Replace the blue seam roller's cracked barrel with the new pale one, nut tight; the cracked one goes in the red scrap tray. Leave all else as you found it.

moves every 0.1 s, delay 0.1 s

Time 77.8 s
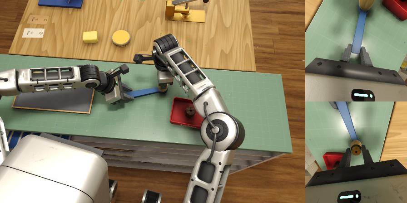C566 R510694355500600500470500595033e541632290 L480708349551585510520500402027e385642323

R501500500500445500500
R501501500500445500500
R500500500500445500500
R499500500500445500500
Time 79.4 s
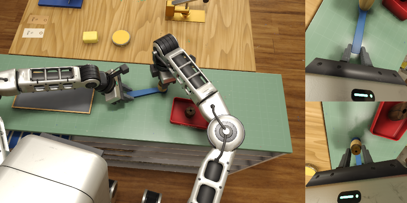C566 R510694355500600500539500408033e545641292 L480708349551585510520500402027e385642323

R500500500500445500500
R500500500500445500500
R500500500500445500500
R500500500500445500500
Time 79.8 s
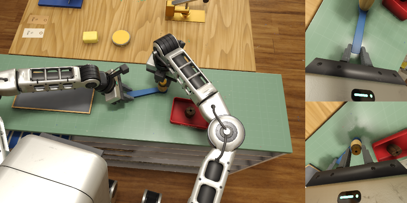C566 R510694355500600500595500468033e545642292 L480708349551585510520500402027e385642323

R500500500500449499500
R500500500500469500500
R499500500500489500500
hold
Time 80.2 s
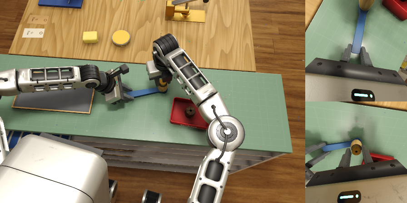C566 R510694355500600500596500526033e545643292 L480708349551585510520500402027e385642323

R500500500500500500467
hold
hold
hold
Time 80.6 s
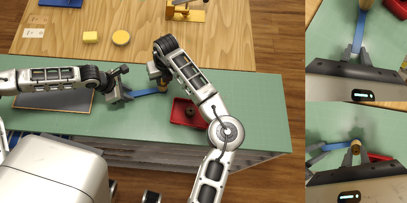C566 R510694355500600500596500526023e545643292 L480708349551585510520500402027e385642323

R500500500500504500500
R500500500500524500500
R500500500500544500500
R499500500500553500500
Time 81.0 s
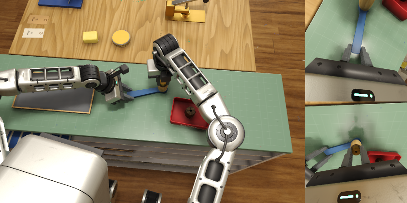C566 R510694355500600500600500492023e545643292 L480708349551585510520500402027e385642323

R499500500500555500500e498493499
R499500500500555500500
R500500500500555500500
R500500500500555500500
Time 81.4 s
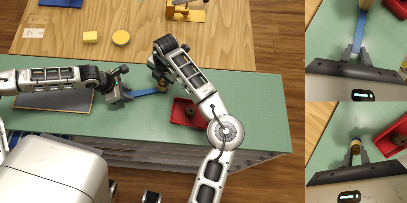C566 R510694355500600500561500421023e545641292 L480708349551585510520500402027e385642322

R500500500500555500500
R500500500500555500500
R500500500500555500500
R500500500500555500500
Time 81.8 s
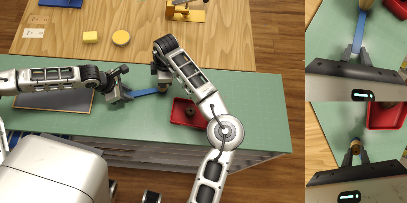C566 R510694355500600500482500402023e545640292 L480708349551585510520500402027e385642323

R500500500500555500500
R500500500500555500500
R500500500500555500500e497492499
R500500500500555500500
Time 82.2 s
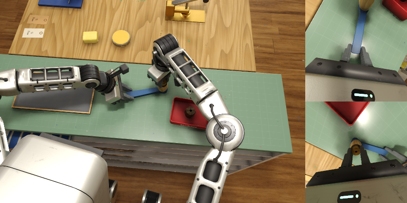C566 R510694355500600500415500448023e544637291 L480708349551585510520500402027e385642323

R499500500500555500500
R500500500500555500500
R500500500500555500500
R500500500500555500500
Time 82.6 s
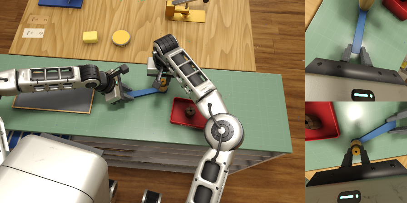C566 R510694355500600500404500528023e543635291 L480708349551585510520500402027e385642323

R500500500500555500500
R500500500500554500500
R500500500500555500500e495492499
R500500500500555500500
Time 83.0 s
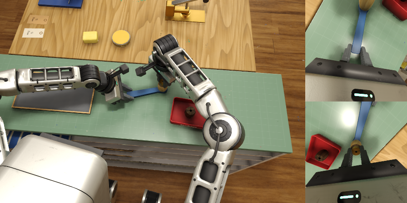C566 R510694355500600500447500585023e542634291 L480708349551585511520500402027e385642323

R499500500500555500500
R500500500500555500500
R500500500500551500500
R500500500500532500500
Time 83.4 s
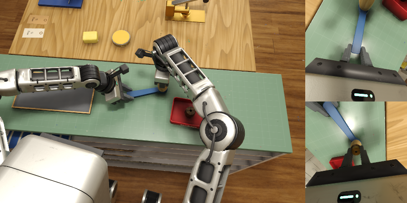C566 R510694355500600500535500594023e540630290 L480708349551585511520500402027e385642323

hold
hold
hold
R500500500500494500510
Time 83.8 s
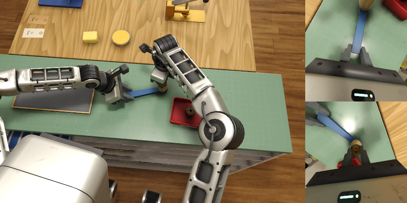C566 R510694355500600500544500590023e540630290 L480708349551585510520500402027e385642323

R500500500500485500500
R500500500500468500500
R500500500500453500500
R500500499500446500500
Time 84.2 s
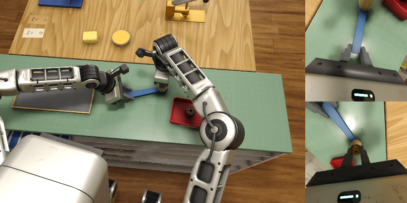C566 R510694355500600500500500600023e541631290 L480708349551585511520500402027e385642323

R500500499500445500500
R500500500500445500500
R500500500500445500500e502504501
R500500500500445500500
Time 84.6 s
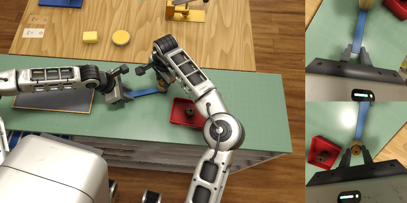C566 R510694355500600500433500574033e542634291 L480708349551585510520500402027e385642323

R500500500500445500500
R500500500500445500500
R500500500500445500500
R500501500500445500500
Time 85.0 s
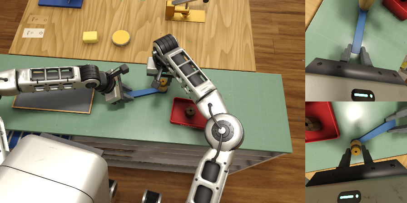C566 R510694355500600500401500490033e544637291 L480708349551585510520500402027e385642323

R500500500500446500500
R500500500500446500500
R500500500500445500500e500502501
R500500500500445500500
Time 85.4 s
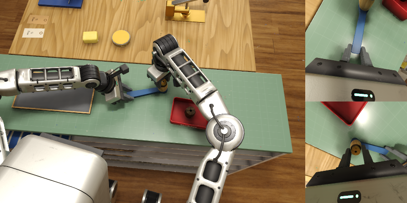C566 R510695355500600500432500426033e544639291 L480708349551585510520500402027e385642323

R500500500500445500500
R500501500500445500500
R500500500500445500500
R500500500500445500500
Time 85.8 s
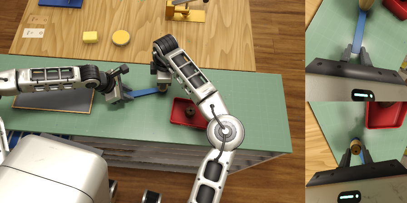C566 R510694355500600500520500402033e545641292 L480708349551585510520500402027e385642323

R500500500500445500500
R500500500500445500500
R500500500500449500500
R500500500500468500500
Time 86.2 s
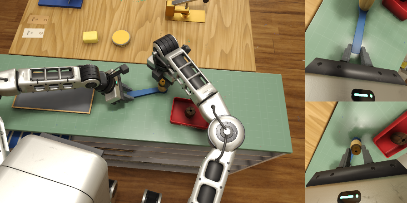C566 R510694355500600500580500440033e545642292 L480708349551585510520500402027e385642323

hold
hold
R500500500500500500467
hold
